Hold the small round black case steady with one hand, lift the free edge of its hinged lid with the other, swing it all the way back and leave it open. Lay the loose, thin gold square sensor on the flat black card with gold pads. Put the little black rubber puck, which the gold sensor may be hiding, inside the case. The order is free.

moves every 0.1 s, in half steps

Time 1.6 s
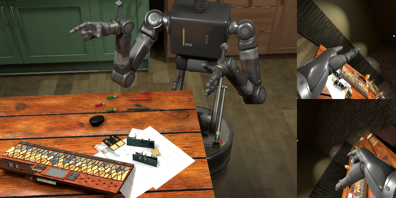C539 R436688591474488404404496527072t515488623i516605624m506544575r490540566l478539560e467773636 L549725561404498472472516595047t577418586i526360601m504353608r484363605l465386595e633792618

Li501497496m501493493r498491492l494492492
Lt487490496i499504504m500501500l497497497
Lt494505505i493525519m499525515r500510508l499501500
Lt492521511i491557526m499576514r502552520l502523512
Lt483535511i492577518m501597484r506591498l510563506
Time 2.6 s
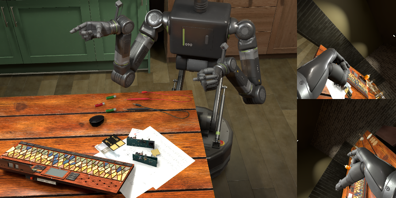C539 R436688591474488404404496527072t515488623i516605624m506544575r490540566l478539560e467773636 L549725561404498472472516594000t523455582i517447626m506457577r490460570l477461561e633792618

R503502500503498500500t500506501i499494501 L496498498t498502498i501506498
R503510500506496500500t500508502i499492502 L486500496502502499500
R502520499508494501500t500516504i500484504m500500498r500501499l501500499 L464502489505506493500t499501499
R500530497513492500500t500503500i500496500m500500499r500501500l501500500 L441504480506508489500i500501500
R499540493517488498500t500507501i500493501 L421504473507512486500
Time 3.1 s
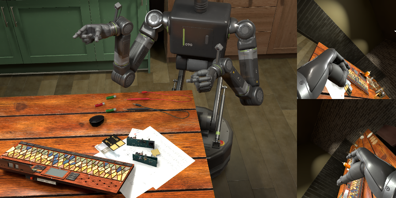C539 R436693590479496402403494522055t515498626i515593627m506544574r490540566l479539559e467775639 L539726557403503476477514596000t521456580i517452625m506456574r490460566l478461560e628790613

R499552490523486499500t501522500i501478500m500500498r500500498l500500498 L407506469510514484500e445462439
R499560490526484499500t502542497i503461495m500500497r500500497 L403506467511514482500e457446426
R501562489526482499500t502543494i503459492l501500497 L400506467511514482500e465434419
R500562487526482499500t499479498i499525498m500500502r500500502l500500502 L402508468510514484500e474420417
R500562487527482501500t498490500i497516502m500500502r500500502l500500502 L401510471510514484500e475412422
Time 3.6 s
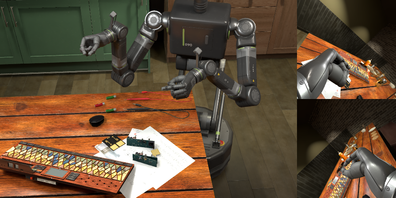C539 R436710586493518402400492505018t516524626i516570627m506544572r490540564l479539558e466781648 L514729549402519490491508599000t521456580i517452625m506456574r490460566l478461560e617776595

R501564489528482499500t498486500i498515501m500500502r500500502 L400512473510514481500e459416437
R501564489528482499500t500499498i500499498m500500501r500500501 L400514478507516481500e439432460
R501562486528482499500t500490499i500508499 L398514485506516479500e427440473
R501562486526482499500t500484500i500515500m500500501 L397518491503516479500e423442481
R501562486526482499500t500482500i500517500 L397520496503516479500
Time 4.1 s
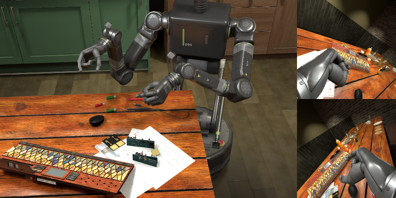C539 R436726583507538408401493489036t515512625i515583626m506544574r490540566l479539559e464784657 L490734545406535503504503600000t521456580i517452625m506456574r490460566l478461560e602759584

R501564486527482501500t500486500i500513500 L396522505500518479500e424428489
R500564484528484499500 L397524512499518477500e432408485
R501562486527484498500 L400524515497518479500e431394491
R502556487523484499500 L407526517497516479500e426400506
R502544490518486500500 L417522516497516481500e420412521
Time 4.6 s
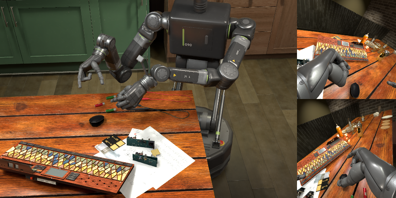C539 R436743580520558421404497474057t515498624i515596626m506544574r490540566l479539559e462784663 L464742547416552517520501598000t521456580i517452625m506456574r490460566l478461560e584737582

R501534492516490500500 L435518514497512484500e427434529
R500524494511494501500 L457508508497508490500e444456530
R503514497508496501500 L478504505e467480520
R503504500503498500500
L501498502500500500500
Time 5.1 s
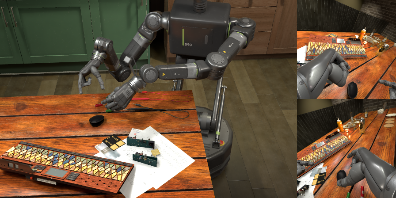C539 R436750579525565428405500468057t515498624i515596626m506544574r490540566l479539559e461784665 L453745549422559521526500596000t521456580i517452625m506456574r490460566l478461560e573727587

hold
hold
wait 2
R504494502 L504496505
L507496505
R504494502 L505496503
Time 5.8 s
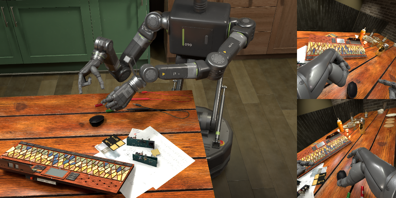C539 R436750579525565428405500468057t515498624i515596626m506544574r490540566l479539559e461784664 L453745550422559521527500596000t521456580i517452625m506456574r490460566l478461560e573727586

R504496502
hold
hold
R503502500 L504502502
R503514500e499516496 L503516500502500499500e491542502
R502534499503500500500e500538487 L503534500e487582500
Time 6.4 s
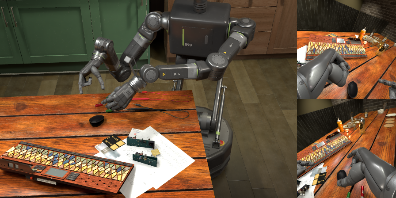C539 R437750579524565428405500468057t515498624i515596626m506544574r490540566l479539559e461785665 L454745549422559521526501596000t521456580i517452625m506456574r490460566l478461560e573729587

R500550497e500556482 L502554499503500500500e485608497
R500556497e504562486 L499558498501500502500e486608499
R501554502500500500500e502562487 L501556502e485604497
R503548503e498558486 L503548503e486594496
R504540502e493554482 L503540503e485584495
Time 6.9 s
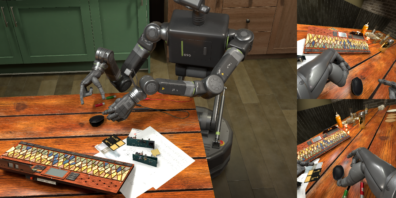C539 R436765578525566429405501468057t515498624i515596626m506544574r490540566l479539559e462800661 L453761549422559522526499596000t521456580i517452625m506456574r490460566l478461560e570756585

R503540500e490554482 L501540502500500500500e483582496
R501538502e489554481 L503538503e482582497
R501536502e487554479 L503538503e480584499
R503532503e485552479 L501532504498500501500e476584502
R504524505e478548474 L502522506e471578504
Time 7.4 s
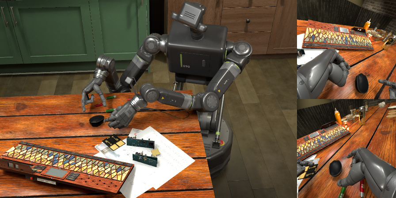C539 R437773579525565428405500468057t515498624i515596626m506544574r490540566l479539559e459812656 L454769549422559522526499597000t521456580i517452625m506456574r490460566l478461560e567775584

R498514494e505504506 L500504497
L502504499500500500500
R501540492
L504504499
R501500502
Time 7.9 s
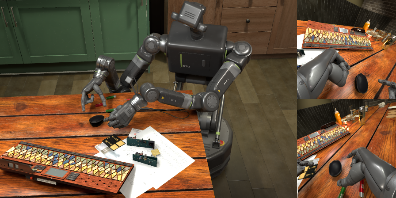C539 R436775578525566429405501468057t515498624i515596626m506544574r490540566l479539559e460812657 L454770549422559522526499596000t521456580i517452625m506456574r490460566l478461560e567775584

L501498502500500500500
L501496502e506488489
Le511480482
Le513478481
hold
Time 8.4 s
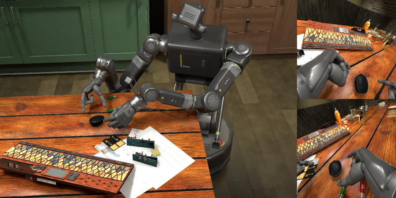C539 R436775578525566429405501468057t515498624i515596626m506544574r490540566l479539559e459813657 L453770549422559522526499596000t521456580i517452625m506456574r490460566l478461560e569772581

hold
hold
hold
hold
L503496503e510480487
Le518460474
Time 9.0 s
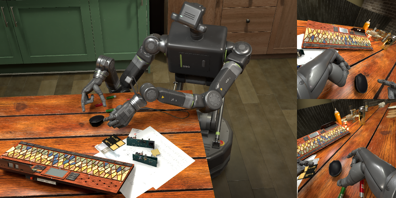C539 R436775578525566429405501468057t515498624i515596626m506544574r490540566l479539559e459813657 L453769549422559522526499596000t521456580i517452625m506456574r490460566l478461560e570771580

Le521448469
Le519448473
Le516446479
Le513444484
Le510442487
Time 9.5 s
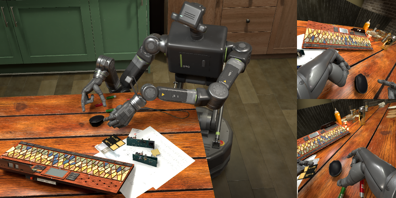C539 R436775578525566429405501468057t515498624i515596626m506544574r490540566l479539559e460812657 L454769549422559522526499596000t521456580i517452625m506456574r490460566l478461560e575757573

L503498500e506442489
Le503454495
hold
hold
hold
hold
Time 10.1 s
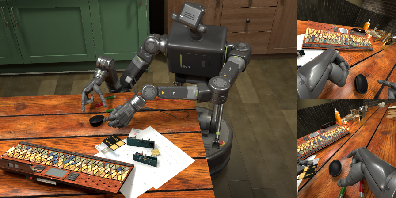C539 R436775578525566429405501468057t515498624i515596626m506544574r490540566l479539559e459813657 L454769549422559522526499596000t521456580i517452625m506456574r490460566l478461560e576748572

hold
Re486492520
Re465480546 L504498502
Re453468562
Re451462563
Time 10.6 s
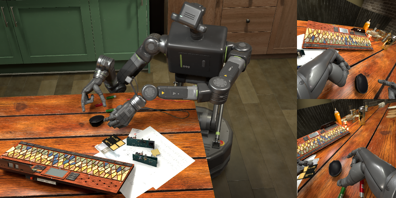C539 R436775578524566429405501468057t515498624i515596626m506544574r490540566l479539559e454809664 L454769549422559522526499596000t521456580i517452625m506456574r490460566l478461560e576749572

Re453456564
Re454450560
Re457448558
hold
Re490486513
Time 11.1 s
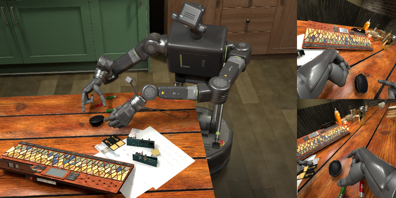C539 R436775578525566429405501468057t515498624i515596626m506544574r490540566l479539559e443798678 L454769549422559522526499596000t521456580i517452625m506456574r490460566l478461560e576749572

hold
hold
hold
R505502496t500504500i500497500
R506510489
R510522478500502500500t500504500
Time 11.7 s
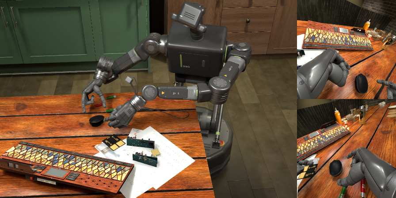C539 R437776577525566429405501468053t515501625i515593626m506544574r490540566l479539559e443798678 L454769549422559522526499596000t521456580i517452625m506456574r490460566l478461560e577749572

R512530468t500503500i500497500
R512530468498502501500t500503500i500498500
R511524472498502501500t501517500i501484500m500500498r500500498l500500499
R510518481t500501500i500499500m500499500r499500500l500500501
R507510486t500512500i500489500m500500499r500500499l500500499
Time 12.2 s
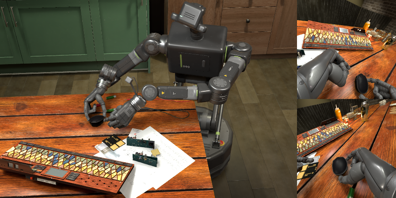C539 R439783570523566428405500469036t516512625i515582626m506544573r490540565l479539559e445801674 L454769549422559522526499596000t521456580i517452625m506456574r490460566l478461560e576749572

R505504493t500492499i500507499m500500501r500500501l500500501
Ri500505499
Rt500491499i500508499
Rt500496500
Ri500501500
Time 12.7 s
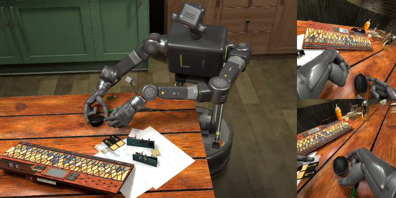C539 R440784569523566428405500469048t515503624i515590625m506544574r490540566l478539560e446802673 L454769549422559522526499596000t521456580i517452625m506456574r490460566l478461560e576748572

Rt500507500i500494500
Rt500506500
Ri500494500
Rt500505500i500494500
Ri500495500
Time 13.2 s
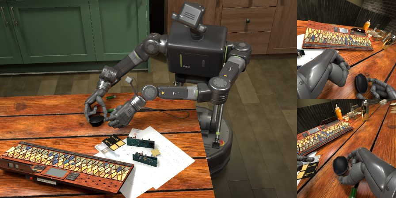C539 R440784569523566428405500469037t515511624i515582625m506544574r490540566l478539560e446802673 L454769549422559522526499596000t521456580i517452625m506456574r490460566l478461560e576749572

Rt500505500i500495500
Ri500495500
Rt500504500i500495500
Ri500495500
Rt500504500i500495500
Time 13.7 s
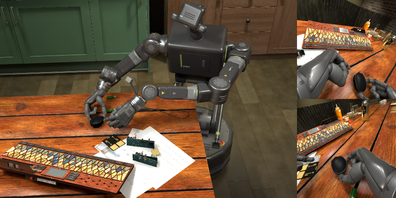C539 R440784569523566428405500469029t515516624i515575625m506544574r490540566l478539560e446802673 L454769549422559522526499596000t521456580i517452625m506456574r490460566l478461560e576749572

Rt500504500i500495500
Rt500504500i500495500
Rt500504500i500495500
Rt500504500i500495500
Rt500504500i500495500
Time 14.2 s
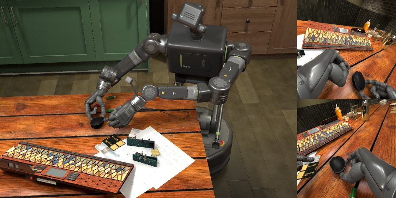C539 R440784569523566428405500469020t515521624i515568625m506544574r490540566l478539560e446802673 L454769549422559522526499596000t521456580i517452625m506456574r490460566l478461560e576749572

Rt500504500i500495500
Rt500504500i500495500
Rt500504500i500495500
Rt500504500i500495500
Rt499504500i500495500
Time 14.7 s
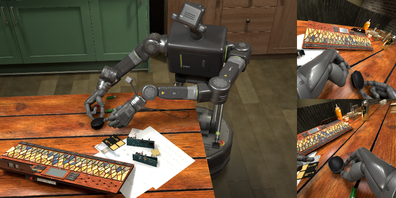C539 R440784569523566428405500469011t515527624i516561626m506544574r490540566l478539560e446802673 L454769549422559522526499596000t521456580i517452625m506456574r490460566l478461560e576749572

Rt499504500i500494500
Rt500505500i501494500
Rt500505500i501494500
Rt500505500i501494500
Rt500505500
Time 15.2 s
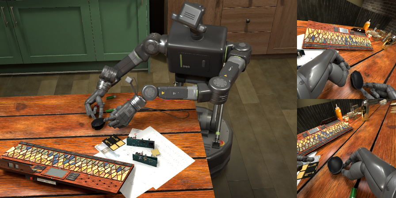C539 R440784569523566428405500469000t515533624i517553626m506544574r490540566l478539560e446802673 L454769549422559522526499596000t521456580i517452625m506456574r490460566l478461560e576749572

Rt500505500
Rt500505500
Rt500505500i500499500
Rt500505500
hold
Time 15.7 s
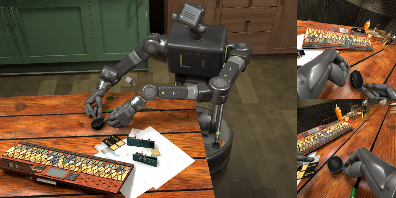C539 R440784569523566428405500469000t515539625i517552626m506544574r490540566l478539560e446802673 L454769549422559522526499596000t521456580i517452625m506456574r490460566l478461560e576749572

Rt500506498i501494498r500500499l501500499
Rt501510496i502490496m500500497r500500497l501500497
Rt500506498i501494498
Rt500503499i499500500m500500497r500500497
Ri500501500r500501499
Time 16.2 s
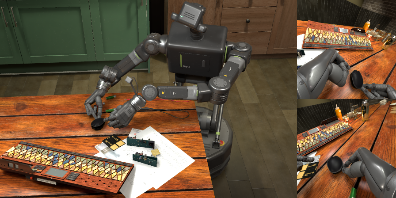C539 R440784569523566428405500469000t515538625i517550625m506544571r490540563l479539557e446802673 L454769549422559522526499596000t521456580i517452625m506456574r490460566l478461560e576749572

Rt500504499m500500501r500500501l500500501
Rt500507498i501497499m501500500r500501500l500501500
Rt500504499i500501500m500500501r500500501
Rt500503499m500500501l500500501
Rr500500502
Rm500500501
Rm500500501
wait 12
Rt500503499
hold
hold
hold
hold
Rr500500499
R501496502m500500499
R499490508
R497482515500498500500
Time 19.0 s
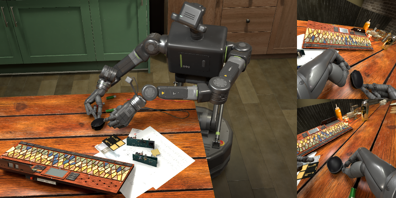C539 R439784570523566428405501469000t515538625i517550625m506544572r490541564l479539558e445802674 L454769549422559522526499596000t521456580i517452625m506456574r490460566l478461560e576749572

R493474514501488504500
R491468505501478507500
R489468496502468509500
R489468491501464510500
R491468489501466510500i500502500
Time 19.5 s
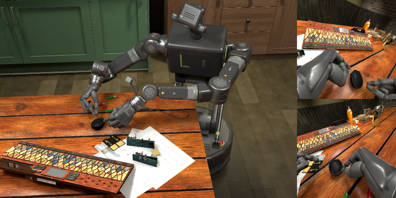C539 R437777570535568436415495448000t515538625i517549625m506544572r490541564l479539558e441795676 L454769549422559522526499596000t521456580i517452625m506456574r490460566l478461560e576749572

R493470492501470510500
R495476494501478507500
R497484497501486504500
R500490500500492503500
R501496502
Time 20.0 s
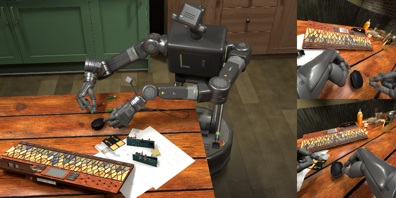C539 R436773569541571442424491436000t515538625i518550625m506544572r490541564l479539558e437790675 L454769549422559522526499596000t521456580i517452625m506456574r490460566l478461560e577749572

hold
Rt500503498
hold
Rt500502499i500504501
Rt499494501i499513503m500500507
Rt499477503i500533504m499505528
Rt499457501i503548501m499530548r500500501
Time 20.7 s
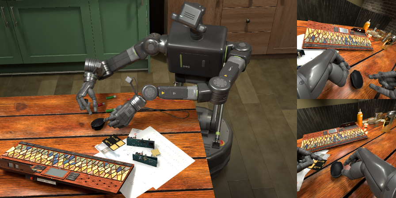C539 R436773569541571442424491436016t514525626i517569629m506544590r490541564l479539558e437790676 L454769549422559522526499596000t521456580i517452625m506456574r490460566l478461560e577749572

Rt501458498i505545496m499553544r500500502l500500501
Ri506526496m500551526
Rt501485496i504514496m502531506
Rt500493498m501517500
Rm501510499
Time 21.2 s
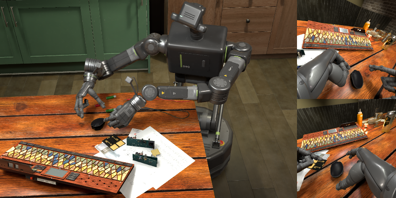C539 R436773569541571442424491436096t515487623i524606624m506602626r490541566l478539559e437790676 L454769549422559522526499596000t521456580i517452625m506456574r490460566l478461560e577749572

Rt500499500
hold
hold
Rt500501500i500499500
Rt500503501i500493501m500497500
R505502496502500499500t500508501i500490501m500491500
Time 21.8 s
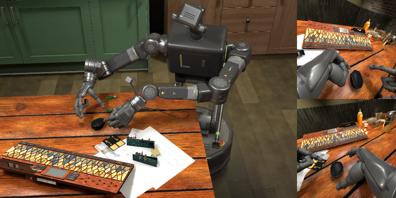C539 R436773569541571442424491436096t515489623i524602625m506605625r490541566l478539559e437790676 L454769549422559522526499596000t521456580i517452625m506456574r490460566l478461560e577749572

R508510491504500499500t500510501i500491501m500489500
R514522480508498501500m500494501
R519530470511498501500t500502500i500497500m500499500
R519532470510498502500t500502500i500499500m500498500
R518528474507498502500
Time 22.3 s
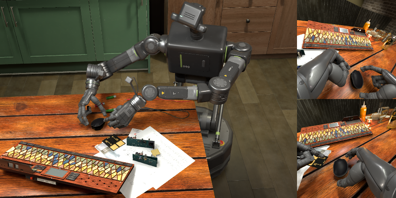C539 R439780563541575448425496434082t515498624i523594625m506596625r490541566l478539559e436789671 L454769549422559522526499596000t521456580i517452625m506456574r490460566l478461560e577749572

R514520483m500498500
R514514488
R509508495500500500500
R504500499
hold
L501498502
hold
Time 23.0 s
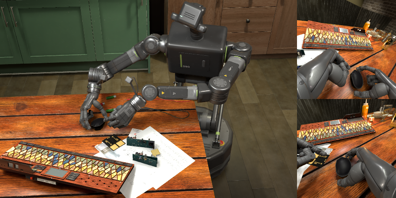C539 R441783560541575449425497434081t515499624i523595625m506595625r490541566l478539559e437790669 L454769549422559522526499596000t521456580i517452625m506456574r490460566l478461560e576749572

Rt500506500i500494500m500495500
hold
Rt500506500i500494500m500495500
Rt500506500i500494500m500495500
Rt500506500i500494500m500495500
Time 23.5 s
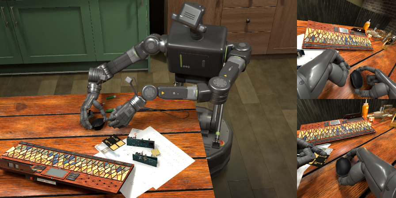C539 R441783560541575449425497434068t515506624i523588625m507590625r490541566l478539559e437790669 L454769549422559522526499596000t521456580i517452625m506456574r490460566l478461560e576749572

Rt500506500i500494500m500495500
Rt500501500i500499500m500495500
Rm499495500
Rm499495500
Rm499495500
Rm500495500
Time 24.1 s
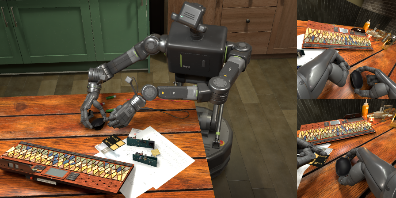C539 R441783560541575449425497434063t515507624i524586625m507584625r490541566l478539559e437790669 L454769549422559522526499596000t521456580i517452625m506456574r490460566l478461560e576749572

Rt500501500m500495500
Rm500495500
Rm500495500
Rt500506500i500497500m499499500
Rt501511500i500495500m499497499r500500497l501500498
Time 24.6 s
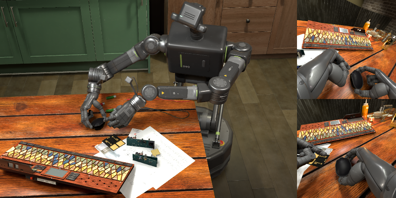C539 R441783560541575449425496434061t515506624i524585625m507580625r490541566l478539559e437790669 L454769549422559522526499596000t521456580i517452625m506456574r490460566l478461560e576749572

hold
Rt501511500i500494500m500495499l501500497
Rr500500497
Rl501500498
Ri499494500r500500497l500500498
hold
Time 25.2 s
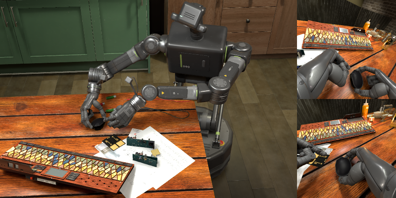C539 R441783560541575449425497434059t515508624i524585625m507580625r491540561l479539555e437790669 L454769549422559522526499596000t521456580i517452625m506456574r490460566l478461560e576749572

Rr500500497l500500498 L501508502
L498520501
Rr499501497l500501498 L493540501499502498500
L490550501496504498500
L487544506e482520513
